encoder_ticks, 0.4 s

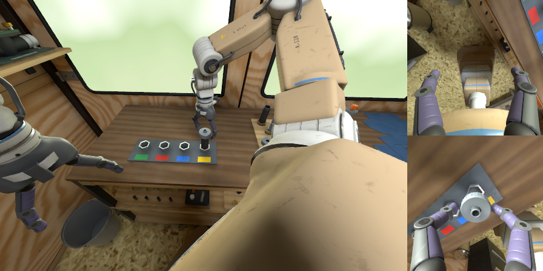R joints -35 131 24 117 -57 19 -30, 338 -409 128, 0 0 -100, -100 10 0, 60, tips 0 -39 146, 0 38 147. L joints 135 -12 -107 81 -71 45 -86, 347 -2 253, 0 0 -100, 0 -100 0, 126, tips 0 75 146, 0 -74 147. Torso joints 430. Base. Head -52 45. Camera 78 -67 541, 43 -56 -71, -79 -62 0
1651,3542,2316,3382,1402,2260,1708,60,0,-39,146,0,38,147,3582,1916,836,2969,1242,2558,1071,126,0,75,146,0,-74,147,430,0,0,2048,1457,2561

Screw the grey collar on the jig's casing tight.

1671,3568,2269,3387,1447,2267,1112,61,0,-40,146,0,39,147,3582,1916,836,2969,1242,2557,1071,126,0,75,146,0,-74,147,430,0,0,2048,1457,2560
